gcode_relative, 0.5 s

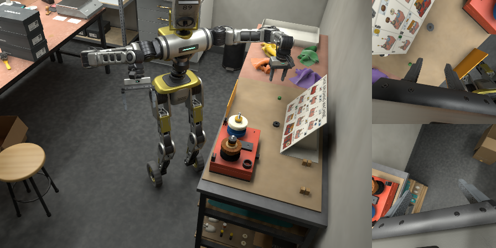R 441 -398 351, 55 -15 -82, -26 -97 0, 110. L 432 364 282, 0 0 -100, -39 -92 0, 52. Base. Camera 1479 -721 1232, -65 35 -67, 44 90 3

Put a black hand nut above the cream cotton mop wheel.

T2 G91 G1 X8.0 Y0.2 Z-22.1 A0.0 B0.0 C4.5 S52.4
